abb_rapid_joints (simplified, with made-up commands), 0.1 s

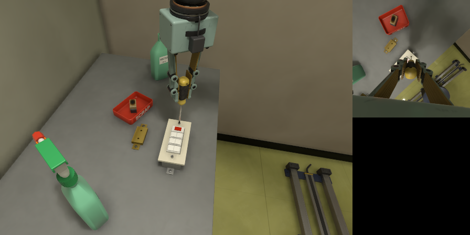R joints 21 59 68 0 53 -146, 949 -349 205, 0 0 -100, -82 -57 0, 31. Torso joints 205. Base. Camera 904 151 631, 8 -67 -74, -98 -17 5
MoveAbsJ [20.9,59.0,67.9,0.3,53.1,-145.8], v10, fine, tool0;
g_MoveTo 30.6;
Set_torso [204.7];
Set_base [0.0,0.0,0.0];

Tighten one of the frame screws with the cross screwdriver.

MoveAbsJ [20.9,59.1,68.1,0.3,52.7,-126.4], v20, fine, tool0;
g_MoveTo 0.0;
Set_base [0.0,-0.2,0.0];
